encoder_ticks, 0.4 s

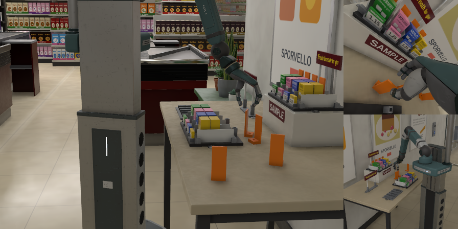R joints 102 56 104 -20 -10, -53 -568 976, -11 -3 -99, -8 -100 4, 40, tips 16 20 124, 21 74 125, 4 74 125. Torso joints 859. Base. Camera -1785 -716 1348, 94 25 -24, 26 -97 1
3210,2685,3232,1825,1937,40,16,20,124,21,74,125,4,74,125,859,0,0,2048

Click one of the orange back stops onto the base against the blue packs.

3209,2692,3230,1817,1932,36,16,25,124,21,69,125,5,68,125,859,0,0,2048
